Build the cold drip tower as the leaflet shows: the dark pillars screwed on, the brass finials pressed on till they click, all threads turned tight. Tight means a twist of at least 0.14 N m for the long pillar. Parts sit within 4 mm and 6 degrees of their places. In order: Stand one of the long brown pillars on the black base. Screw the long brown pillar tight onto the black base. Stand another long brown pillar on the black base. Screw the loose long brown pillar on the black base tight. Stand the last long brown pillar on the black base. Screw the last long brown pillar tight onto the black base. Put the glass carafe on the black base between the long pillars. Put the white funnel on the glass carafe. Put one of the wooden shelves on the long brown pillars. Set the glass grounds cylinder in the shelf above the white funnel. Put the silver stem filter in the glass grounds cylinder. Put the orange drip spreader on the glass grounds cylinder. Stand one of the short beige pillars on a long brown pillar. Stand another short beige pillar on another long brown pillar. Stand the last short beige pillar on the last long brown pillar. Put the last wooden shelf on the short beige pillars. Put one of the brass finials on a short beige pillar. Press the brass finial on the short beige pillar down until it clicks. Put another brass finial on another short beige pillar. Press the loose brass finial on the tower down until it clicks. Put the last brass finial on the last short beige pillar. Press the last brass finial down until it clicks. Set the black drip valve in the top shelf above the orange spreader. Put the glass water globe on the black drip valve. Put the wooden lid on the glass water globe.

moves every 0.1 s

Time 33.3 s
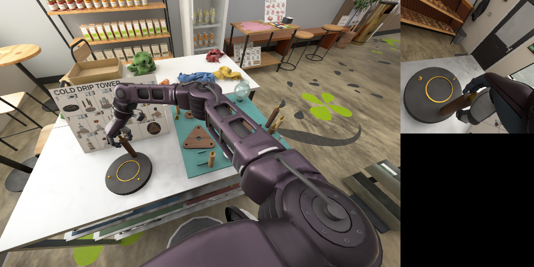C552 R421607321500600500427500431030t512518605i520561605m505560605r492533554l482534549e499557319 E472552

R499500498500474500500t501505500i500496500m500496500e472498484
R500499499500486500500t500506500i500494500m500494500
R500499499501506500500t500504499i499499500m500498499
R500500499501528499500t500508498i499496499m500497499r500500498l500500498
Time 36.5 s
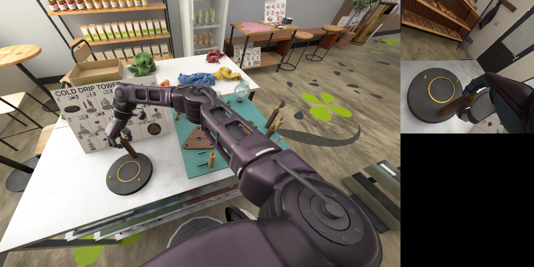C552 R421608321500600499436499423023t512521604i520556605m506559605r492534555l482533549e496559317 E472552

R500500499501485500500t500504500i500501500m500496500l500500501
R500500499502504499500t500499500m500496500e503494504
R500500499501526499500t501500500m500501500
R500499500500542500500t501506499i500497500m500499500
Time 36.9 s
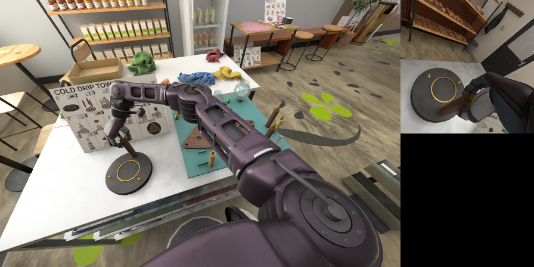C552 R421607321501600500432501426022t512521605i520557605m506555605r492534555l482533550e497556318 E472552

R500498500501547500500t501512497i499494499m500497498r500500498l500500498
R500499498500545501500t501515496i499492498m499494498
R500499498500540502500r500500497e513466504
R499498498500536501500t502514496i499491498m500493498l501500498
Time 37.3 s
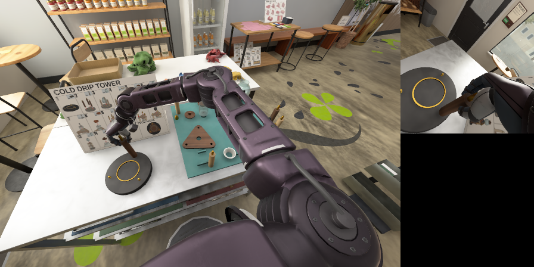C552 R421606321500600500402500482018t511524604i520555605m505555604r492534553l482533548e507545323 E472552

R499498498500535500500m500494498r500500498e495467495
R499499498500534500500t503513496r500500498l501500498e496489498
R499499499500535501500t504514496r500500498l500500498
R500499499500540500500
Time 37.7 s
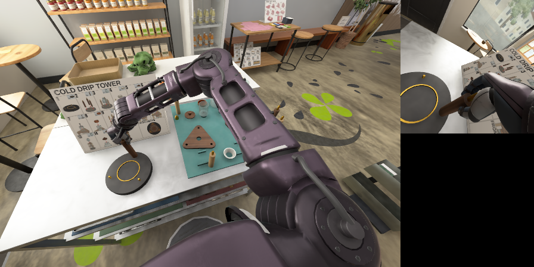C552 R421607321500600500406500533018t511524604i520555606m505554605r492533551l483533546e505538321 E472552

R499499499500544500500r499500498l500500498
R498499499500547500500
R499499498501546500500e471499486
R499499498501530500500r500501499l500501499
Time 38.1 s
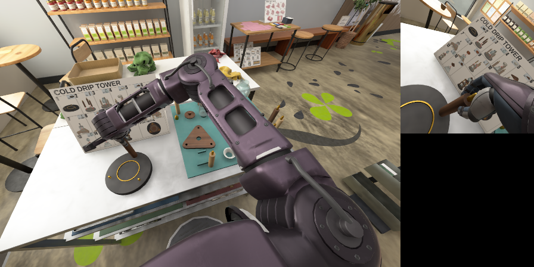C552 R421607321500600500446500584018t512524604i520554606m505554604r492533549l482533544e496539317 E472552

R499498499501512500500
hold
hold
R499499499499501499500t504512497i499494498m500496499r500501499
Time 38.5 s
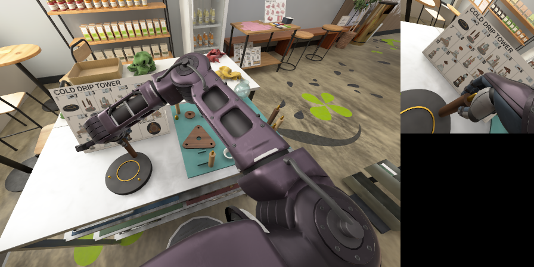C552 R421607321500600501455499589018t511524604i520554606m505554604r492534548l482534544e494538316 E472552

R499499499499498499500t501505499i499498499m500499499
R499499499500481500500t500499500i500501500m500501500r500499500e513496506
R499499499500463500500t500497500i500503500m500503500r500499501
R500499499500454500500t500496500i500505500m500505500e527498512
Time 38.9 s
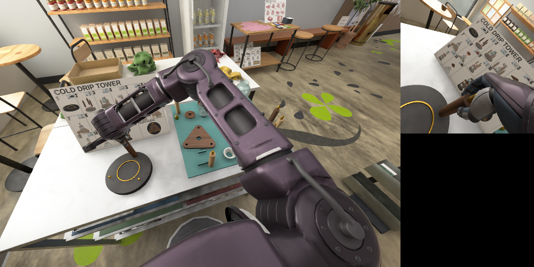C552 R421607321500600500433500574022t512521605i520555605m505556605r492534548l482534544e499538319 E472552

R501500499499452500500t500495500i500507500m500507500r500500503l500500502
R501500499499457500500i500505500m500504501l500499503e516498506
R500500499500464500500t501498500r500499503l500499502
R499499499500466500500r500501504l500499504
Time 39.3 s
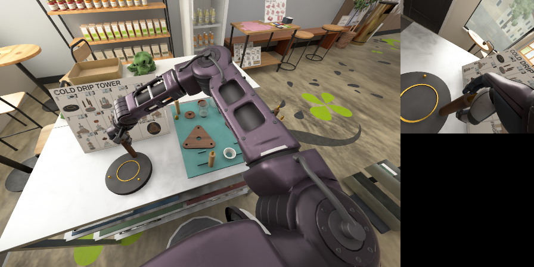C552 R421607320501600501402501519032t512517605i520562605m505561605r492534551l482533546e506537321 E472552

R498499499499466500500r500500504e509533506
R499499500499464501500
R501500500500461500500e496544499
R501500499501456500500i500499500l500500501
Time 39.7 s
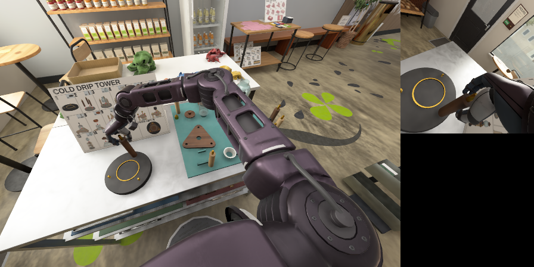C552 R421606321500600500406500466032t512517604i520562605m505561606r492534555l482533549e507552323 E472552

R500501498500456500500t500505500i500494500m500494500
R499500497500462500500
R499500498500473500500t500505500i500494500m500494500e473498486
R500500499501485500500t500504500i500495500m500496500
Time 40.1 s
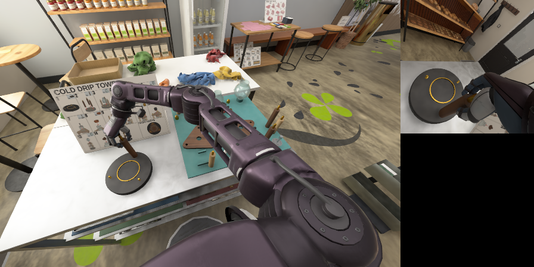C552 R421607320500600499437499422022t513521605i520556605m505556606r492534555l482533550e495558317 E472552

R500499499501504500500t500504500
R500500500501530499500t500502499i499498499m500498499
R500500500501545500500t501508498i499497499m500496498r500500499l501500499
R501499499501546501500t502513496i498494498m500493497r500500497l501500498e533477514
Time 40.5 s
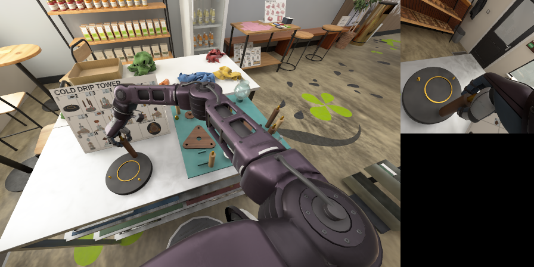C552 R421607321501600500415501447020t512522604i520555605m505554606r492534555l482533550e503556321 E472552

R500499499500544501500t502514496i499492498
R499499499500541500500t502514496i499491497m500492497l501500498
R500499498500538501500r500500498l500500498
R500499498500537501500r500500498e498484498
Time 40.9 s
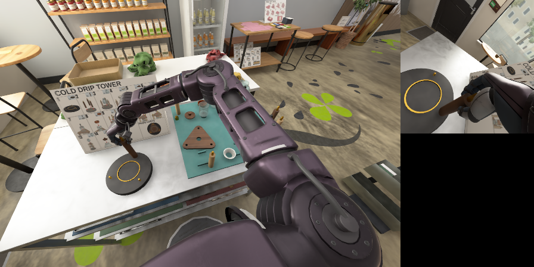C552 R421608321501600501400501506018t512523604i521554605m505554605r492533552l483533547e508543323 E472552

R500499498500541500500i498492498r500500498l500500498
R500498498500545500500t503514496r500500498
R499498498500548501500
R499499499500550500500t503512497i498492498r500500498l500500499e471500488
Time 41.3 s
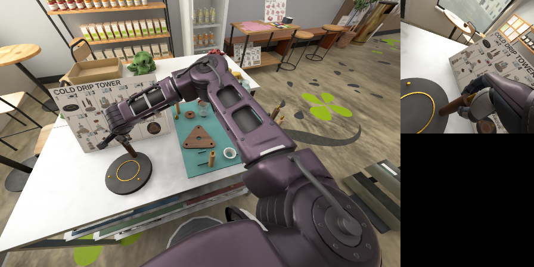C552 R421607321500600499424500565018t512523604i520554605m505554605r492533550l482533545e503541321 E472552

R499499499501538500500t501506499i499497499m500497499r500500499
R499498498501518500500t499500500i500501500m500501500r500500501l500500501
R500499499500492500500t500498500i501503500m500503500l500500501
R500499499500468499500t501496500i501505500m500505500
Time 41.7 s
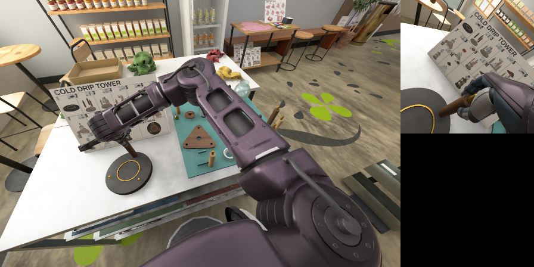C552 R421607321500600500444500583021t511521605i520555605m505555606r492533550l482533545e498542319 E472552

R501500499500456499500t501495500i500507500m500508500r500500502l500500501e524498510
R501500499500454500500i499505500m500506500l500500501
R500499499500456500500t500498500m500503500l501499502
R499499499500460500500r500500502
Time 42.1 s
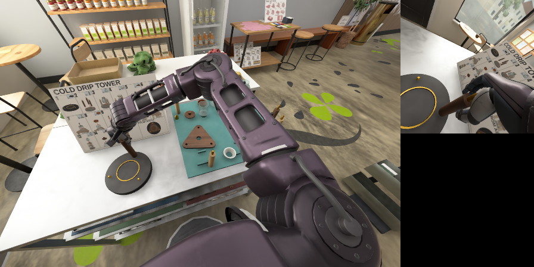C552 R421606321501600500405501532032t512517604i520561605m505562605r492533552l482533547e506541322 E472552

R499499499499463500500l500500501
R499499499499463500500l500500501
R500500499500463501500r499500502l500500501
R500500499500460500500l500500501e492536496
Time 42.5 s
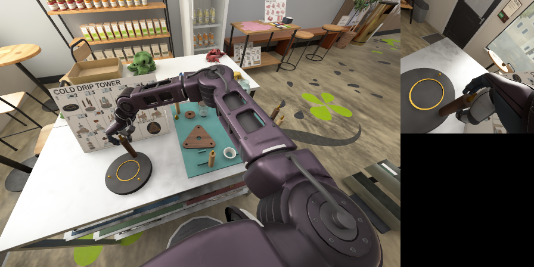C552 R421606321500600500403500477032t512517604i520562605m505562605r492533553l482532548e508549323 E472552

R500500499500456500500t501501500i500498500m500498500r499501502l500501502
R499501498500458500500t501505500i500495500m500495500r500501501
R499500497500464500500i500495500m500495500e466504485
R500499497500475500500t500505500i500495500m500494500
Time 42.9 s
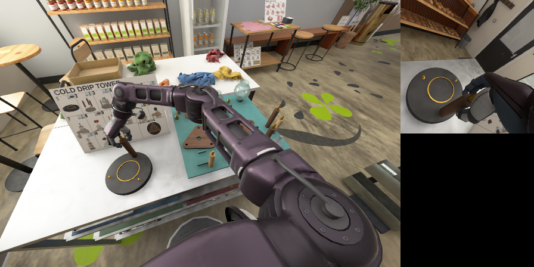C552 R421607321500600499433500426025t513520604i520558605m505558606r492534555l482533550e497558318 E472552

R500499499501488500500t500504500i500495500m500495500
R500500500501510500500t499500500i500498500m500498500
R500500500501535499500t500506498i500498499m500498498l500500499e532490517
R501500500501546500500t501512497i499496498m500496498r500500498l500500498
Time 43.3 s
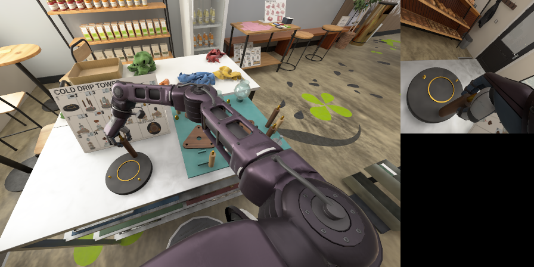C552 R421607321501600500424501435021t512521605i520555606m505555606r492534555l482533550e500556320 E472552

R501499499501546501500t502515496i499493498m500494497
R500499499500544501500t502512497i499492498r500500497l501500498
R499499498500541501500t502512497i499491498m500492498l501500498
R500499498500537501500r500500498e499472498
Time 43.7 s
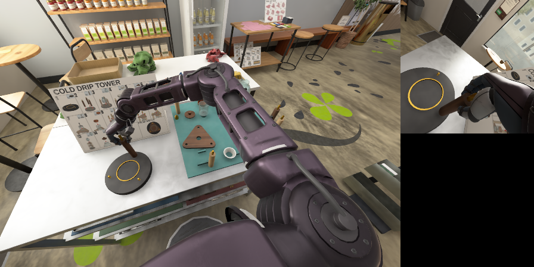C552 R421606321501600501400501495018t512524604i520555605m505554605r492534553l482533548e508544323 E472552

R500499498500537500500m500493498r500500498l500500498e497486498
R500499498499541500500t503513496r500500498l500500498
R499499498500546501500
R499499498501549501500r500500498l500500498e477500491
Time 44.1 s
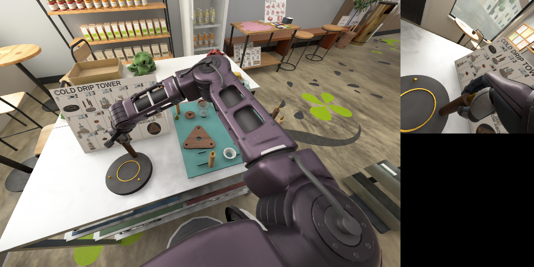C552 R421607321500600500415501553018t513524604i521555605m505554605r492534550l482533545e504542322 E472552

R499498498501549500500
R499498498500533500500
R499498498500514500500r500501498l500501499
hold
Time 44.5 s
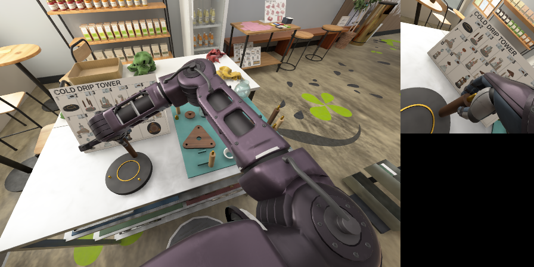C552 R421607321499600500449500586018t512523604i520554605m505553605r492534549l482533544e497542318 E472552

hold
hold
hold
R499498499500501500500t502508499i499496499m500497499r500501500
R499498499500498500500t500501500i500499500m500499500r500501500
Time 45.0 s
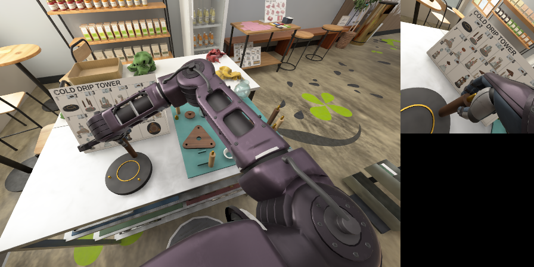C552 R421607321500600500450500587018t512523604i520554605m505553605r492535548l482534543e496542318 E472552

R499499498500482500500t500498500i500502500m500502500r500499500e512495505
R500499498500464500500t500497500i500504500m500504500r500499500
R501500499500456499500t500495500i500508500m500508500r500499501l500500501
R501500499500454500500t500495500i500506500m500507500r500499502l501498502
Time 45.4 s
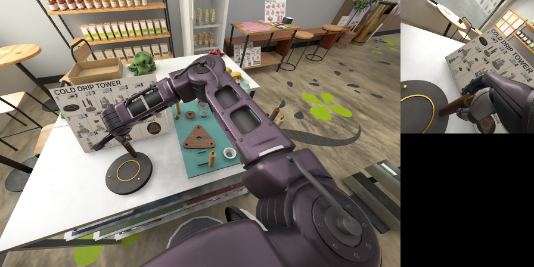C552 R421607321501600500418501557026t512519605i520558605m505558606r492534548l482534543e503541321 E472552

R500500499500457500500t501497500m500504500r500500505l500499504
R500500499499461500500t501500500r500500504
R499500499499463500500r500500503l500500502
R499500499500463501500r500500502l500500501
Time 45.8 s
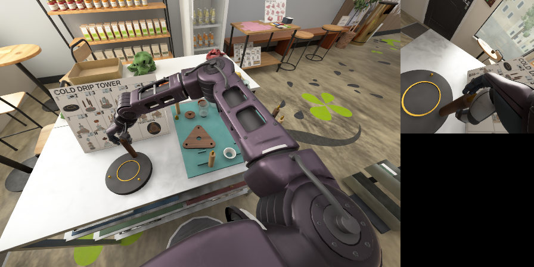C552 R421607321501600500400501501032t513517605i520562605m505562606r492534552l482533547e508544323 E472552

R500500499500463500500l500500501e497534499
R500500499500459500500r500500502l500500501
R500501498500456500500t500505500i499495500m500494500r500500502l500500502
R499500497500460500500
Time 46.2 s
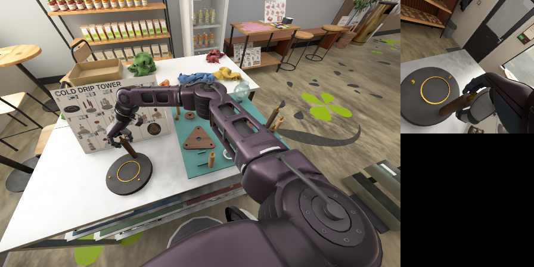C552 R421608321500600500417500444030t513518605i520561605m505561606r492534554l482533548e503558321 E472552

R499499498500468500500t500505500i500495500m500494500
R500499498501481500500t500505500i500495500m500495500
R500499499501495500500t500503499i500499499m500498499
R500500500501519500500t500508498i499497499m500497498r500500499l501500499
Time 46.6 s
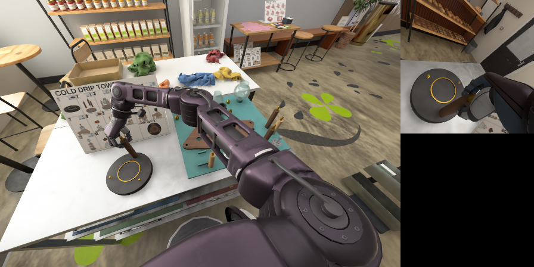C552 R421608321500600499437500422021t513522605i520555605m505555606r492534555l482533550e495560317 E472552

R500500500501540500500t501513496i499496498m500495497r500500497l501500498e538491518
R501499499501546500500t501513496i499494499m500495498
R500499498500545500500t502513496i499493498m500494498l501500498e523469510
R499499498500542501500r500500498l500500498
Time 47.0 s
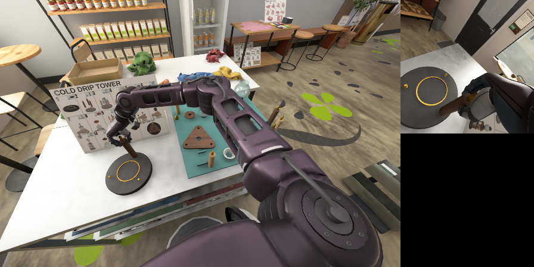C552 R421607321501600500404501473018t512524604i520555605m505555605r492534553l483533547e507551323 E472552

R500499498500539501500r500500498
R500499498500537501500r500500498l500500498e498480498
R500499498500540500500r499500498
R499499498500545500500
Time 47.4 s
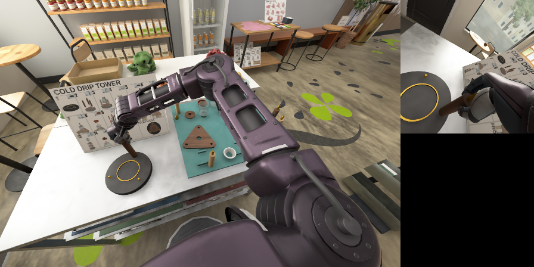C552 R422607321501600500405501530018t512524604i520555605m506555605r492533550l482533545e507541322 E472552

R499499499500549500500t503512497r500500498l500501498
R499498499500551500500i499494499l500500499
R499498499501539500500t501506499i500497499m500497499r500500499
R499499498501519500500t500501500i500501500m500501500r500500501l500500501
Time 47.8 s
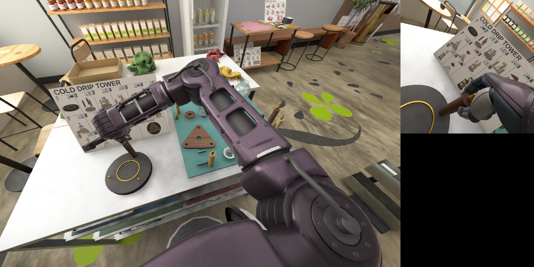C552 R421607321500600500444500583019t512523604i520555605m506554605r492533549l482533544e498542319 E472552

R499499499500494500500t500498500i500503500m500503500l500500501
R500499499500472499500t501496500i500505500m500505500e516497507
R500499499500459500500
R501499499500454500500i500502500
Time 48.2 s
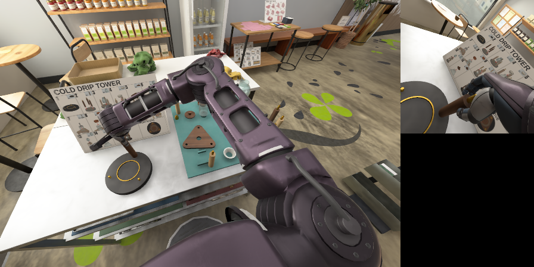C552 R421606321500600500421500561027t512519604i520559605m506559605r492533550l482533545e503542321 E472552

R501500499500456500500i500501500m500502500r500500502l500500501e517498506
R500500499500460500500t501499500i500501500m500502500l500500503
R499500499500462500500r500501504
R499500499499462500500t501499500l500500503
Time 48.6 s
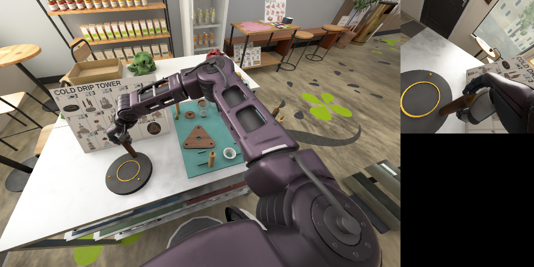C552 R421607321501600501400501504029t512518604i520560605m506561605r492533552l482533547e508544323 E472552

R499499500499462500500t500499500i500501500r500501503e498537500
R500500500500459500500r500500502
R500500498500456500500t500503500i500498500m500497500l501500502
R499499497500459501500t500504500i500496500m500495500
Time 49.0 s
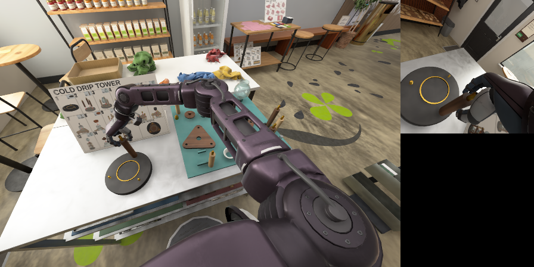C552 R421606321501600500415501447030t513518604i520561605m506561605r492534555l482533549e503556321 E472552

R499500497500466501500t500504500
R500500498501479500500t500504500i500497500m500495500
Rt500504500i500497500m500495500e491495496
R500500500501514499500t500499500i500497500
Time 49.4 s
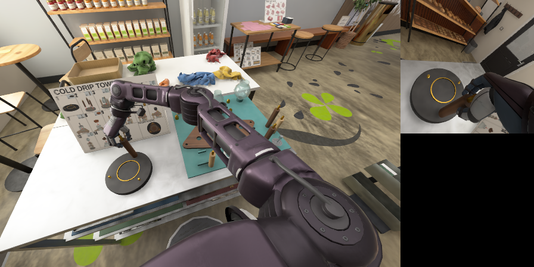C552 R421607320500600500438500422021t513522604i520556605m506555605r492534555l483533550e495558317 E472552

R500500500501537500500i500497501m499500500e532489517
R501499499500546500500t500504499i499500500m500498499l500500499
R501499499500545501500t501511498i499497499m500496498r500500498l500500498
R500499499501542501500t501516496i499495498m500492497
